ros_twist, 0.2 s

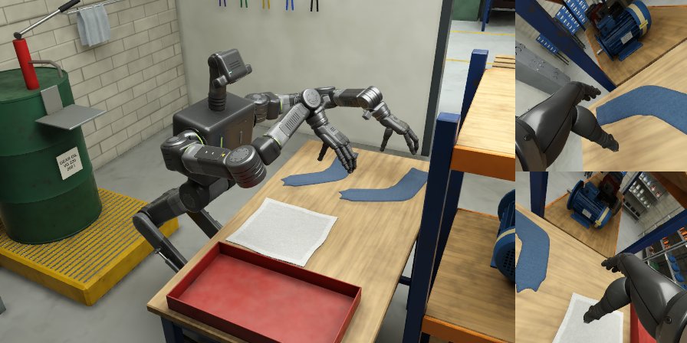R 521 29 216, -1 0 -100, 100 0 -1, 96, tips 15 -12 123, 21 106 124, 4 106 125, -13 107 122, -28 104 102. L 606 372 128, 10 2 -99, -99 -12 -11, 96, tips 15 12 123, 21 -106 124, 4 -106 125, -13 -107 122, -28 -104 102. Base. Camera 1104 -1175 953, -52 69 -50, 82 58 -5

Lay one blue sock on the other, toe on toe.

right_twist: {linear: {x: -0.004, y: 0.000, z: 0.002}, angular: {x: 0.00, y: 0.00, z: 0.00}}
right_gripper: {position: 0.096}
right_thumb: {thumb_x: 0.000, thumb_y: 0.000, thumb_z: 0.000}
right_index: {index_x: 0.000, index_y: 0.000, index_z: 0.000}
right_middle: {middle_x: 0.000, middle_y: 0.000, middle_z: 0.000}
right_ring: {ring_x: 0.000, ring_y: 0.000, ring_z: 0.000}
right_little: {little_x: 0.000, little_y: 0.000, little_z: 0.000}
left_twist: {linear: {x: -0.003, y: 0.000, z: 0.003}, angular: {x: 0.00, y: 0.00, z: 0.00}}
left_gripper: {position: 0.096}
left_thumb: {thumb_x: 0.000, thumb_y: 0.000, thumb_z: 0.000}
left_index: {index_x: 0.000, index_y: 0.000, index_z: 0.000}
left_middle: {middle_x: 0.000, middle_y: 0.000, middle_z: 0.000}
left_ring: {ring_x: 0.000, ring_y: 0.000, ring_z: 0.000}
left_little: {little_x: 0.000, little_y: 0.000, little_z: 0.000}
cmd_vel: {linear: {x: -0.080, y: 0.154}, angular: {z: -0.13}}
